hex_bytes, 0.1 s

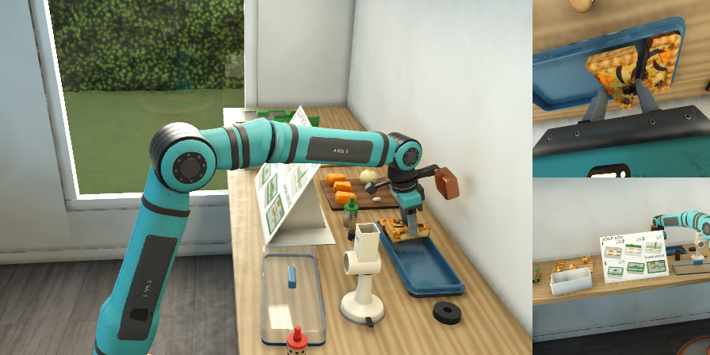R 391 696 1171, 24 97 3, -10 0 99, 46. Base. Camera 761, 0 43 90, 100 -1 0

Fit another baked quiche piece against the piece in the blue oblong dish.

8127FC858800800800987800800800
